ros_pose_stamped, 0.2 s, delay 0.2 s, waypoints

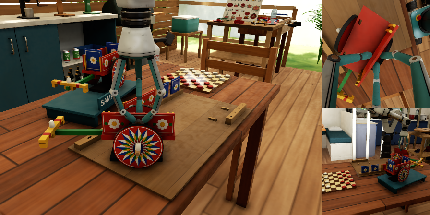R 454 -29 142, -1 -2 -100, -66 75 -1, 20, tips 0 -18 199, 14 9 199, -12 8 199. Base. Camera 75 372 410, 56 -72 -41, -78 -62 2
pose: {position: {x: 0.4536, y: -0.0287, z: 0.1418}, orientation: {x: 0.351, y: -0.937, z: 0.006, w: 0.005}}
gripper: {position: 0.0196}
thumb: {thumb_x: 0.0000, thumb_y: -0.0176, thumb_z: 0.1992}
index: {index_x: 0.0135, index_y: 0.0091, index_z: 0.1990}
middle: {middle_x: -0.0124, middle_y: 0.0079, middle_z: 0.1987}
base: {forward: 0.0000, left: 0.0000, turn_left: 0.000}

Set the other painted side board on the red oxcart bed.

pose: {position: {x: 0.4558, y: -0.0319, z: 0.1577}, orientation: {x: 0.353, y: -0.936, z: 0.006, w: -0.001}}
gripper: {position: 0.0251}
thumb: {thumb_x: 0.0000, thumb_y: -0.0191, thumb_z: 0.1992}
index: {index_x: 0.0164, index_y: 0.0100, index_z: 0.1990}
middle: {middle_x: -0.0167, middle_y: 0.0094, middle_z: 0.1988}
base: {forward: 0.0000, left: 0.0004, turn_left: 0.000}
